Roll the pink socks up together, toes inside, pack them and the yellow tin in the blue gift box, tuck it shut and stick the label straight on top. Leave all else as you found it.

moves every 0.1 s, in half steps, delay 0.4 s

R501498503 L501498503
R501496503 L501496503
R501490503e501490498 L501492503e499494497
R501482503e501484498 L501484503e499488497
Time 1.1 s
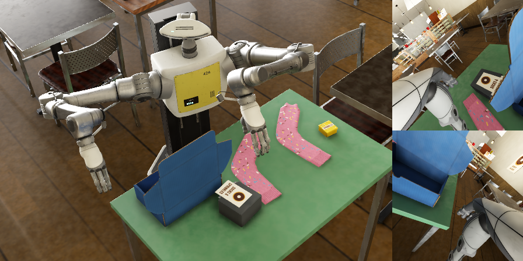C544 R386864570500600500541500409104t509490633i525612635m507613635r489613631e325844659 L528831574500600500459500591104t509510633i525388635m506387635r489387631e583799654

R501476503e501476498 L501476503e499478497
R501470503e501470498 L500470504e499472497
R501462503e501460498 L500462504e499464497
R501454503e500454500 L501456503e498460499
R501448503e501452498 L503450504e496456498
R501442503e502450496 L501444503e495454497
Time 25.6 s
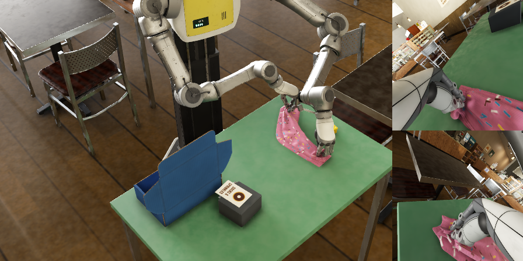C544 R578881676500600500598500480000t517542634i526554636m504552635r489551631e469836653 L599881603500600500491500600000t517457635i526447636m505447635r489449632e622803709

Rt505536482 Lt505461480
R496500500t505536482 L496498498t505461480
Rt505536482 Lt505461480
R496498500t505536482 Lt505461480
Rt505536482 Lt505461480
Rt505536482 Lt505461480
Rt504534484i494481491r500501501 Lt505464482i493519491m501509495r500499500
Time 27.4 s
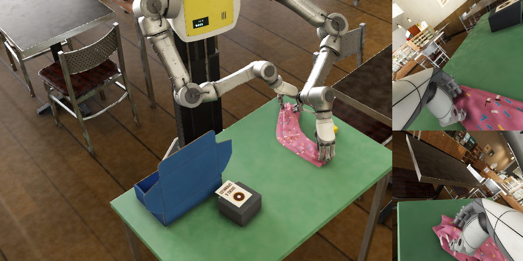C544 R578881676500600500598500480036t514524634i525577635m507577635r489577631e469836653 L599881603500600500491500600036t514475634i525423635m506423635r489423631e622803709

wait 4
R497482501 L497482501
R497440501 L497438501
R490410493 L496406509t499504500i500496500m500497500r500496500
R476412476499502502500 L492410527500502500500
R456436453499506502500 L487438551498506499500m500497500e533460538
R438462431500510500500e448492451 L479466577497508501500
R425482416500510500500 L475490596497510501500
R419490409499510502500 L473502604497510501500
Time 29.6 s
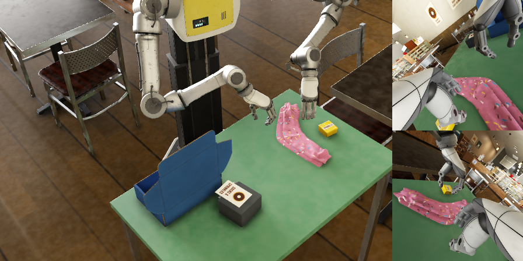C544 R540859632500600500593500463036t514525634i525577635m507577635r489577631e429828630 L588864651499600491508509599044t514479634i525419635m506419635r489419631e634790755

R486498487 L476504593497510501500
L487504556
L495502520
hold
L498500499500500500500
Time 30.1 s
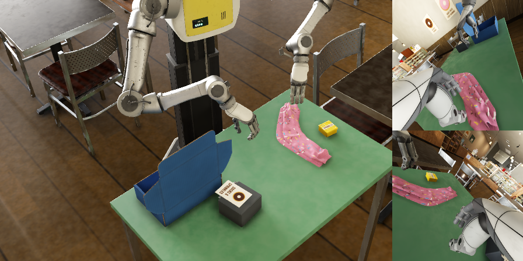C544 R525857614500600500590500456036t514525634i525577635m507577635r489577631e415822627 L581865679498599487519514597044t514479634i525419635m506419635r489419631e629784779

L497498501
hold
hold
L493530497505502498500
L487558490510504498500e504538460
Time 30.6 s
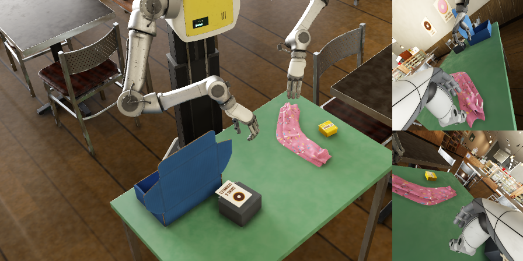C544 R525857614500600500590500456036t514525634i525577635m507577635r489577631e415822627 L580865682497599486520514597044t514479634i525419635m506419635r489419631e628783781

L485564489510504498500
L490550493507504499500
L492536498505502498500
L496524500
L497518501
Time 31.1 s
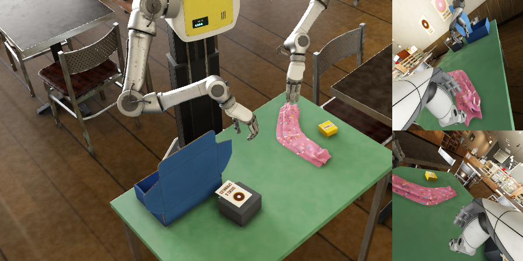C544 R525857615500600500590500456036t514525634i525577635m507577635r489577631e415822627 L579873681498600491522510597044t514479634i525419635m506419635r489419631e628789776

L497516501
L497510501
hold
hold
hold
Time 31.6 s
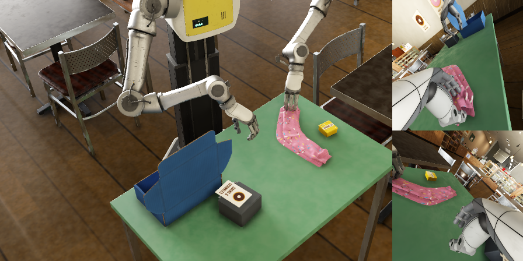C544 R525857615500600500590500456036t514525634i525577635m507577635r489577631e415822627 L578881680499600494523507597044t514479634i525419635m506419635r489419631e626794774

hold
L499500502
hold
L497502501
hold
Lt501496500i500503500m500503500r500503500
L497500501t501495500i500504500m500505500r500505500
L497502501r500505500
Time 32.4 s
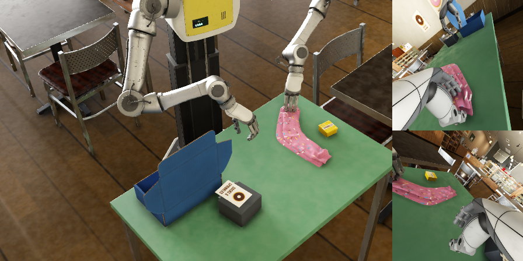C544 R525857614500600500590500456036t514525634i525577635m507577635r489577631e415822627 L578882680499600494523507597044t514479634i525419635m506419635r489419631e626795774

Lt501496500i500504500m500505500r500505500
L499502502i500504500m500505500r500505500
Lt500497500m500505500r500505500
Lt500497500i500504500m500505500r500505500
Lt501497500i500504500m500505500r500505500
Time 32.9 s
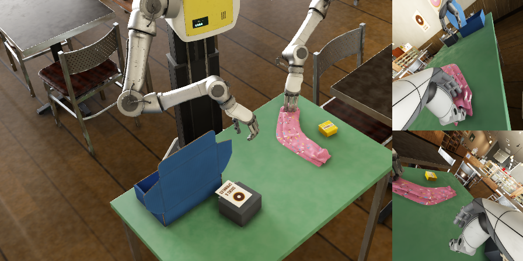C544 R525857614500600500590500456036t514525634i525577635m507577635r489577631e415822627 L578883680499600493523507597036t514475634i525423635m506423635r489423631e626795774

Lt501496500i500504500m500505500r500505500
L499504502t501496500i500504500m500505500r500505500
Lt501496500i500504500m500505500r500505500
L499502502500500500500t501496500i500504500m500505500r500505500
Lt501496500i500504500m500505500r500505500
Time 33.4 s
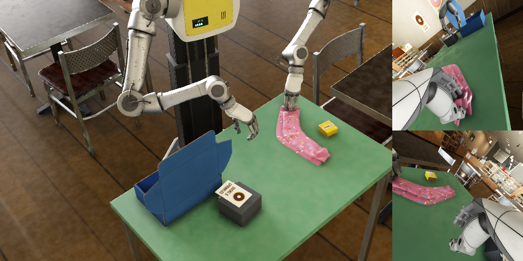C544 R525857614500600500590500456036t514525634i525577635m507577635r489577631e415822627 L578883680499600493523507597025t515471634i525429635m506431635r489432631e626795774

L499504502t501496500i500504500m500505500r500505500
Lt501496500i500504500m500505500r500505500
Lt501496500i500504500m500505500r500505500
Lt501496500i500504500m500505500r500505500
Lt501496500i500504500m500505500r500505500
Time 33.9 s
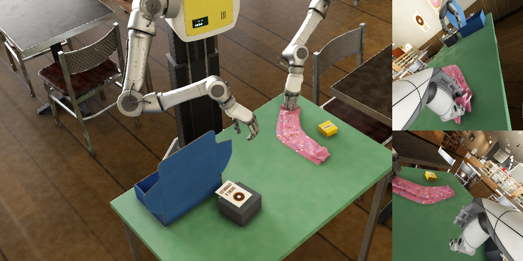C544 R525857614500600500590500456036t514525634i525577635m507577635r489577631e415822627 L578883680498600493523507597014t516466634i525435635m506437635r489439631e626795774

Lt501495500i500504500m500505500r500505500
Lt501494500i500504500m500501500
L498504504t501493500i500505500m500499500
Lt501497499i500505500
Li499506499
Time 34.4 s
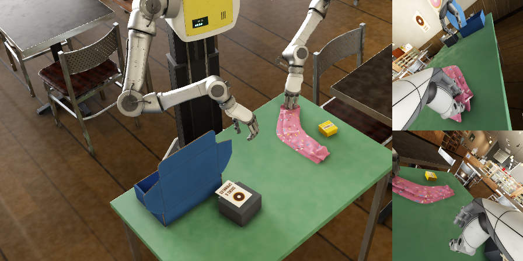C544 R525857614500600500590500456036t514525634i525577635m507577635r489577631e415822627 L578883680498600493523507597004t516462635i525441635m507444635r489447632e626795774

Lt502487497i498506498m500503499
Lt503474491i497512494m500507497
L499502502t505462483i496518491m499510495
Lt505460481i495520490m499511495
Lt505462481
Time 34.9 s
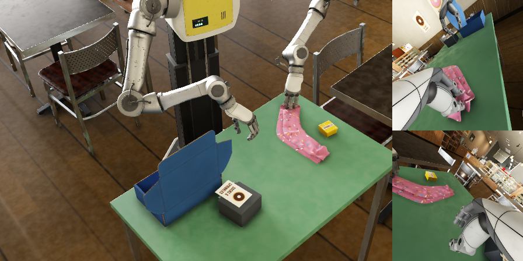C544 R525857615500600500590500456036t514525634i525577635m507577635r489577631e415822627 L578883680498600493523507597003t516462635i525444636m507443635r489449632e626795774

Lt505462482
Lt505463481m499511494
Lt505463481
L498488495503500499500t505463481
L496468485510500498500t505463481
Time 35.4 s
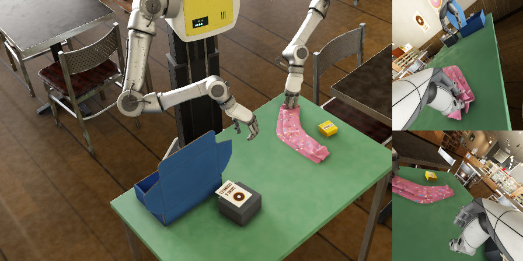C544 R525857615500600500590500456036t514525634i525577635m507577635r489577631e415822627 L578883680498600493523507597000t517458635i526444636m507443635r489449632e626795774

L493458468517500497500t505464482
L488460455522500495500t505464482
L486472445525500494500t505464482
L485482438526500492500t505464482
L487494439525500494500t505464482
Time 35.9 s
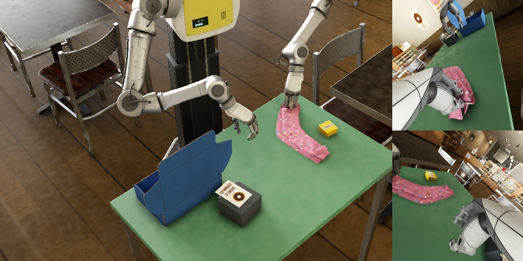C544 R525857615500600500590500456036t514525634i525577635m507577635r489577631e415822627 L578878677499600499523501597000t517457635i527444636m506443635r489449632e630792767

L487504443522500495500t505464482
L489512448520500494500t505464482
L488516450519500493500t505464482
L490514460515500496500t504468484i494516492m500509495r500498500
L493506477t501485493i496505497m500500498r500492500
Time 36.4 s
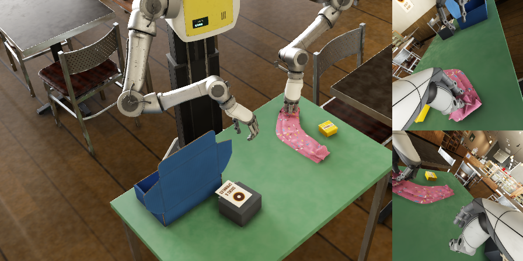C544 R525857614500600500590500456036t514525634i525577635m507577635r489577631e415822627 L575875663504598520522479595000t517457635i527444636m506443635r489449632e634792740

L496498489t499505499i500488501m500490500r500480502
L495496496t498513500i503485501m500487500r500486500
L497498496t497515500i501487499m500487500r500492499
L498498495t498511501i500494499m500493501r500495499
L497498492t499503500i500500499m500498500
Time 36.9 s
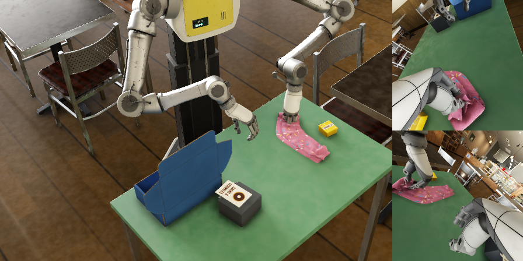C544 R525857614500600500590500456036t514525634i525577635m507577635r489577631e415822627 L574878655507595530522469593000t517457634i524440636m506440635r489441632e632795726

L496496494i500501500m500501500
L496486494
L495466491m500501500e507478481
L495452491498500499500t499503500i500496500m500496500r500496500
L497452496496500500500t499507500i500493500m500493500r500493500
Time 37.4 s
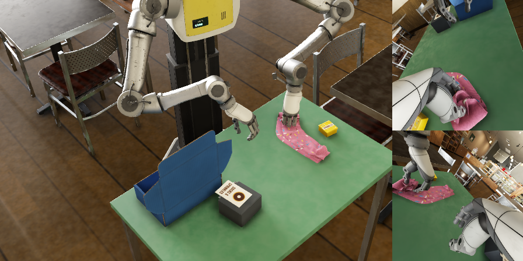C544 R525857614500600500590500456036t514525634i525577635m507577635r489577631e415822627 L573878653507595530521469593025t515470634i525429635m507428635r489429632e631795725

L502460514485500504500t498510500i500490500m500490500r500490500
L508470535468500507500t498510500i500491500m500491500r500491500
L512478554455500510500i500494500
L513480561452500513500
L512484563450500512500t500501500
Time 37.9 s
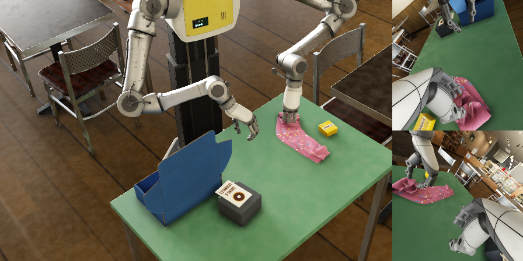C544 R525857614500600500590500456036t514525634i525577635m507577635r489577631e415822627 L573868652506597525522474594037t514476634i525423635m507422635r489422632e634790726

L511486561450500512500
L507492550463502509500
L503498530480502504500
hold
hold
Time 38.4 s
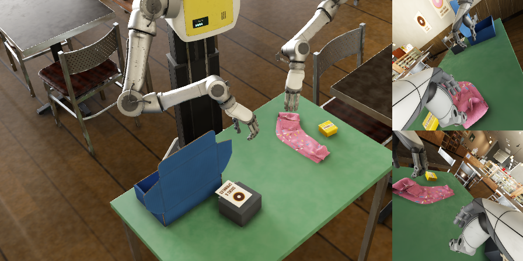C544 R525857615500600500590500456036t514525634i525577635m507577635r489577631e415822627 L576863664496599485522516596049t513482634i525417635m507417635r489416632e631791764

hold
hold
hold
L496498505
hold
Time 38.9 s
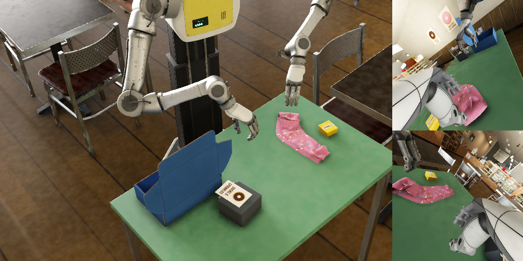C544 R525857614500600500590500456036t514525634i525577635m507577635r489577631e415822627 L577863667494597476522524594049t513482634i525417635m507417635r489416632e628792773

hold
hold
L495530506496490500500t500501500i500499500m500499500r500499500
L491562509491480500500
L489574510491476500500
L491562505494480499500
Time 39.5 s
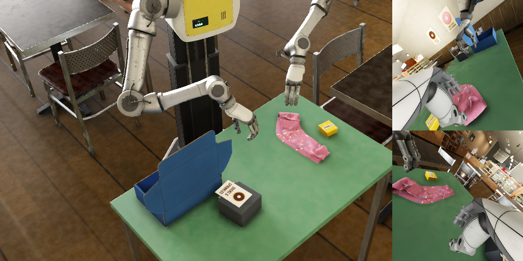C544 R525857615500600500590500456036t514525634i525577635m507577635r489577631e415822627 L576862667494597476522524594049t513482634i525417635m507417635r489416632e628792774

L493546497500488500500e463546503
L494530489504496500500
L497522483507500499500
L499518484508500497500t500498500i500502500m500501500r500502500
L498512490509500500500t501494500i500505500m500505500r500506500
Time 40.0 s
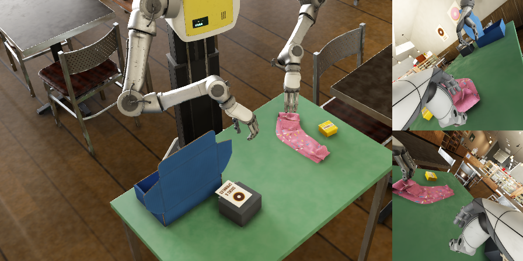C544 R525857615500600500590500456036t514525634i525577635m507577635r489577631e415822627 L575876668498596471508529595051t513483634i525416635m507416635r489415632e612811782

L497504496509500500500
L499504497507500499500i500505500m500505500r500506500
Lt501496500i500505500m500505500r500506500
L499502497504500500500t501496500i500505500r500506500
L499502497504500500500i500505500m500505500r500506500
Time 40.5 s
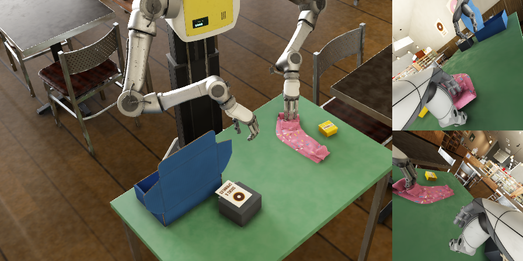C544 R525857615500600500590500456036t514525634i525577635m507577635r489577631e415822627 L575881665498597477507523597045t514480634i525419635m507418635r489419632e615811775

L499502497504500500500t501496500i500505500m500505500r500506500
Lt501496500i500505500r500506499
L500502500503500499500t501496500i500505500m500505500r500506499
L500502500504500500500t501496500i500505500m500505500r500506500
L500502500504500500500t501496500i500506500r500505500
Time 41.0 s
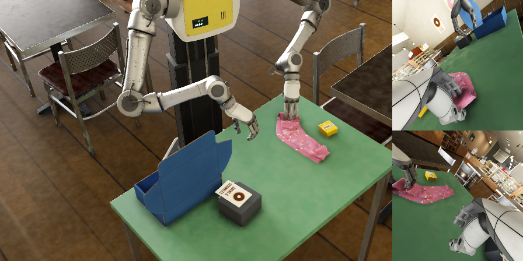C544 R525857614500600500590500456036t514525634i525577635m507577635r489577631e415822627 L575882664498598482507518598032t515474634i525427635m507426635r489428632e618810771

L500504500504500500500t501496500i500506500m500505500r500505500
L500504500505500498500t501496500i500506500m500505500r500506500
Lt501495500i499507499r500506500
L499506502504500500500t501495500i499507499m500505500r500506500
L499506502504500500500t501495500m500505500r500506499
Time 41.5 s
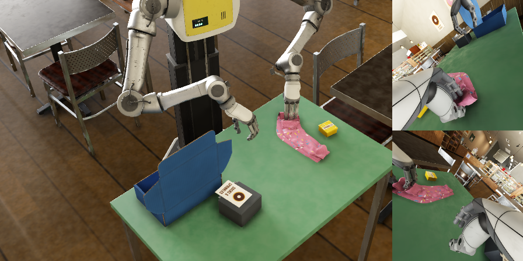C544 R525857614500600500590500456036t514525634i525577635m507577635r489577631e415822627 L575882663498599484508516598020t515469634i525433636m507432635r489436632e619810769

L502506501504500500500t501494500i500501500r500506499
L502506501504500500500t501493499m500505500r500506499
L501506503504498500500t501493499m500505500r500505500
L500502500507498499500t501492499m500505500
L502484492516490503500t501497499i500502499m500501499r500498500
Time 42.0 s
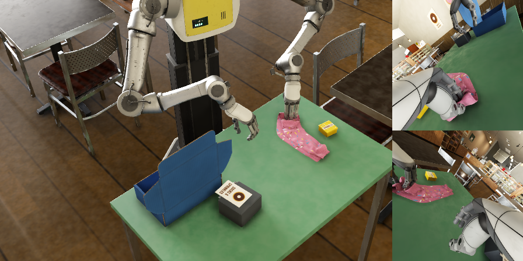C544 R525857614500600500590500456036t514525634i525577635m507577635r489577631e415822627 L575882663499599487508513599012t516465635i525438636m507437635r489443632e621809766

L502462481525480507500t502484495i498510497m499504498r500498499
L500452471529476509500t503472488i497517493m499507496r500499499
L497454468532476508500t504465483i496520491m499510495
L497466465533476509500t504467483e519484407
L497476463533474509500t504467484m500509496e513488407
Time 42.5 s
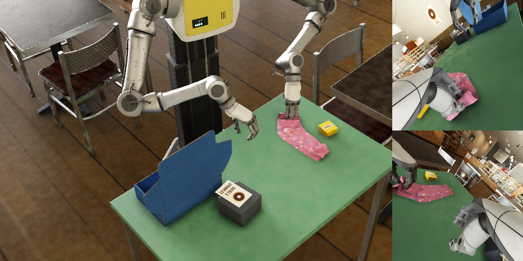C544 R525857615500600500590500456036t514525634i525577635m507577635r489577631e415822627 L576880662498600495503505600005t517461635i525438636m507441635r489447632e624806759

L498484462532474508500t504467484
L499488460532474508500t504467483
L497494459531476510500t504467483
L499500460531476510500t504467483
L499506460532476508500t504467484
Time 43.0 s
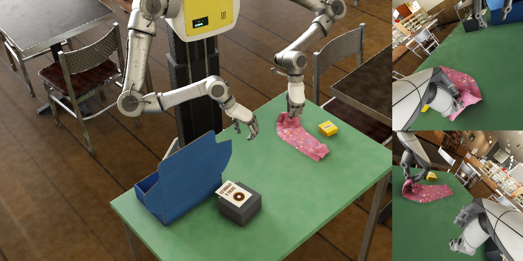C544 R525857614500600500590500456036t514525634i525577635m507577635r489577631e415822627 L575872654487597520482478596000t517457634i518441635m505444634r489446631e628803738

L499510460530474507500t504467484
L499518460530474507500t504467483
L501522461529476509500t504467483
L501524461529476509500t504467483
L499522464527478508500t504467483
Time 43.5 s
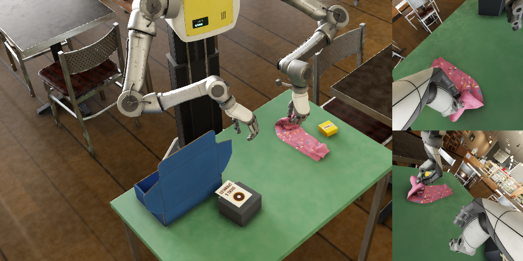C544 R525857614500600500590500456036t514525634i525577635m507577635r489577631e415822627 L575872644472587542465451580000t517457634i518441635m506443634r489446631e625804719

L499514478518486504500t504467483
Lt504467483i503519492
L499498502t504467483
Lt504467484
Lt504469484i496520491m500509495
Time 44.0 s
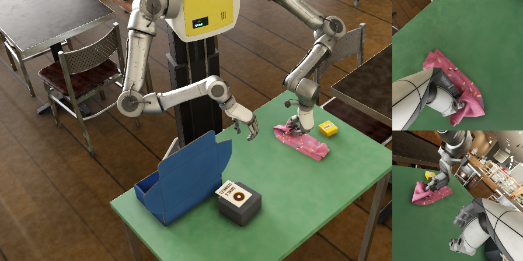C544 R525857614500600500590500456036t514525634i525577635m507577635r489577631e415822627 L574877635455571555456429556000t517457634i518441635m506443634r489446631e618806704

Lt504470485r500501500
L500502500t504470484
L501502498t504470485
Lt503470485
Lt503470485
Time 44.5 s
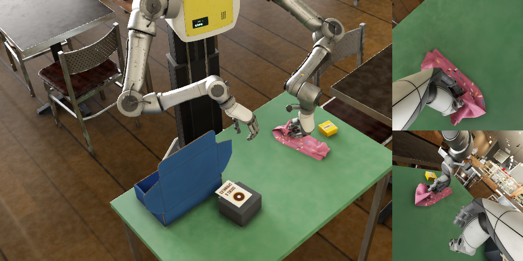C544 R525857615500600500590500456036t514525634i525577635m507577635r489577631e415822627 L574877635455571555455429555000t518454633i526440635m507443635r489446631e618806704

Lt503470484
Lt504470484i497522490
L502498501t503470484
L506498496t503470484
L509498491t503470484i493519491m498510495
L507502490t503470485i492518492
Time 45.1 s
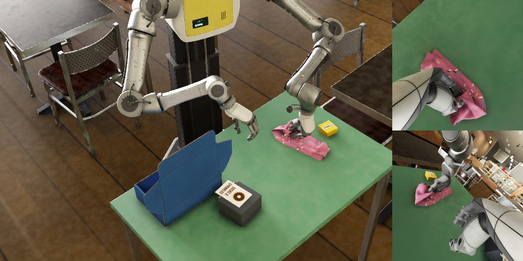C544 R525857614500600500590500456036t514525634i525577635m507577635r489577631e415822627 L575878634455571555455429555000t518454633i525439636m507443635r489447631e618806703

L505500494t503474487i492515493m499508496r500498501
L500498500t500492495i496505497m501498499r500490501
L497494505t497512501i499492499m501487501r500486501
L495492506t497520502i500488499m501484501r500482500
L495490506t496522503i499486500m500484502r500488499
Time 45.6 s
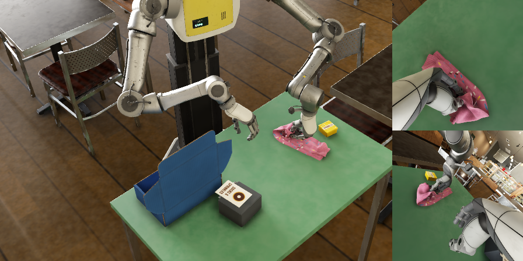C544 R525857614500600500590500456036t514525634i525577635m507577635r489577631e415822627 L576878632455570555455429555000t518453633i526439636m505443634r489447631e617806702

L495492506t498513501i500492500m500493500r500492500
L495492506t499504500i500498500m500498500r500497500
L495492506t500499500m500501500
L500484500t500501500i500499500m500498500r500497500
L509470491t499505500i500495500m500495500r500494500
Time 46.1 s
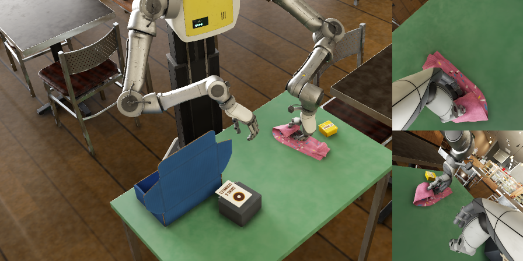C544 R525857614500600500590500456036t514525634i525577635m507577635r489577631e415822627 L576877633455571555455429555032t515473635i525425635m506425635r489427631e618806703

L511460485496502498500t499508500i500491500m500491500r500491500
L508464493489506495500t499508500r500492500
L500472504479514492500m500495500
L492480516468520489500e522492542
L488486525460524486500
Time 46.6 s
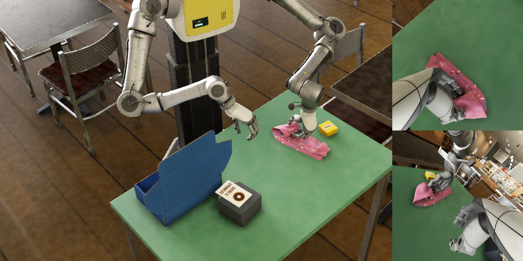C544 R525857614500600500590500456036t514525634i525577635m507577635r489577631e415822627 L577871632456571554455430556040t514477634i525421635m507421635r489421632e619803702

L485490528457526484500
L482492529456528486500
L483492527456528486500
L485492528458528485500
L484494530458526485500
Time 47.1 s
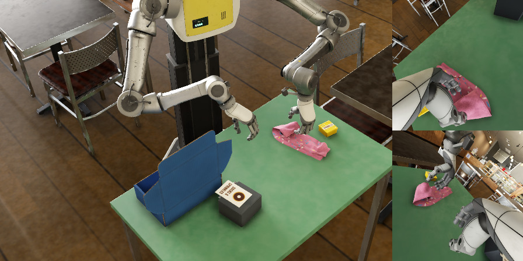C544 R525857615500600500590500456036t514525634i525577635m507577635r489577631e415822627 L576867635473589538461454580050t513482634i525417635m507416635r489416631e625802714

L486494531458526487500
L486496531456526486500
L486496531456528486500
L486498531456528486500e485518588
L489498524466522488500e488512567
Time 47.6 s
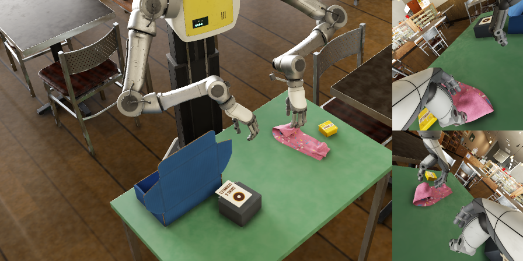C544 R525857614500600500590500456036t514525634i525577635m507577635r489577631e415822627 L573865640491599506479492597050t513482634i525417635m507416635r489416631e626806733

L493502514
L498502504
L498500499498500499500
hold
L499498502500500500500
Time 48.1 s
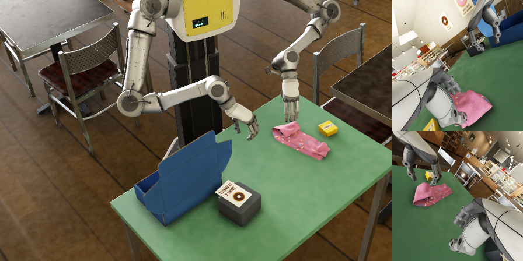C544 R525857615500600500590500456036t514525634i525577635m507577635r489577631e415822627 L571864645500597476499524597050t513482634i525417635m507416635r489416631e623810751

L492516507497494501500t500502500i500498500m500498500r500498500
L481544513493486501500
L473562516489480499500
L475558510490482498500e432566528
L483544503494488499500e453542511
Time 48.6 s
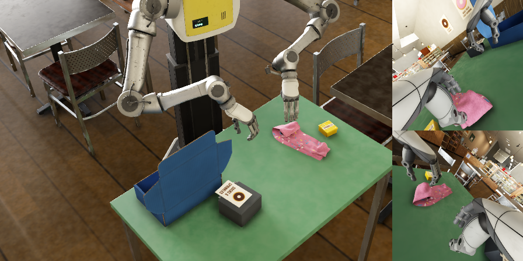C544 R525857614500600500590500456036t514525634i525577635m507577635r489577631e415822627 L571865645501597475498525597050t513483634i525416635m507416635r489415631e622811752

L493530492e477522498
L499522488e489514490
L501516487e493510486
L502514490503500499500t501496500i500503500m500504500r500504500e499504484
L502508492506500501500t501494500i500505500m500505500r500505500e506498478
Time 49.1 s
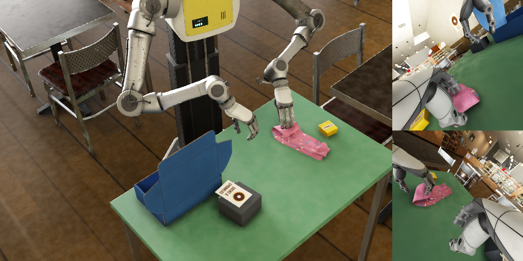C544 R525857614500600500590500456036t514525634i525577635m507577635r489577631e415822627 L566878646504595470486530594053t513484634i525415635m507414635r489414631e608825758

L500506496509500500500m500505500r500505500e508496477
L499504497509500500500t501495500i500504500m500505500r500505500
L501504498508500502500t501496500i500504500m500505500r500505500
L501504498506500501500t501496500i500504500m500505500r500505500
L501504498506500501500t501496500i500504500m500505500r500505500
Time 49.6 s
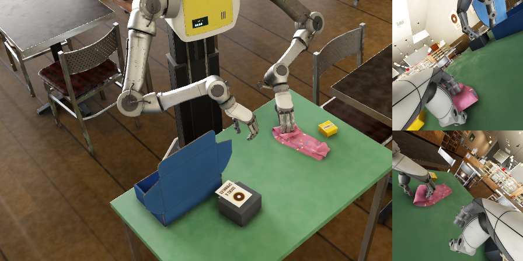C544 R525857615500600500590500456036t514525634i525577635m507577635r489577631e415822627 L567881643504596474486526596043t514479634i525419635m507419635r489419631e609825754

L500504500506500501500t501496500i500504500m500505500r500505500
L502504501506500501500t501496500i500504500m500505500r500505500
L502504501506500501500t501496500i500504500m500505500r500506500
L502504501508500502500t501496500i500505500m500505500r500506500
L502504501t501496500i500505500r500506500
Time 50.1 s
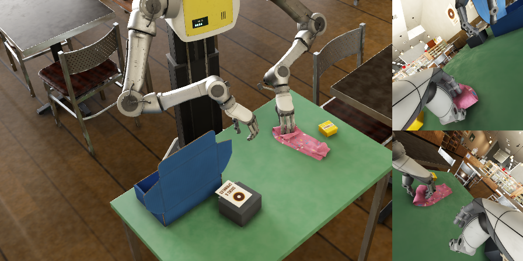C544 R525857614500600500590500456036t514525634i525577635m507577635r489577631e415822627 L567882642503598478486522597033t515474634i525424635m507424635r489425632e610824750

L502506501506498501500t501496500i500505500m500504500r500506500
L501506503506498501500t501496500i500505500m500504501r500506499
L499506502508500502500t501495500i499506500m500504501r500507499
L501508503508500502500t501495500i499506500m500504501r500507499
L501508503506500501500t501494499i500507499m500505500
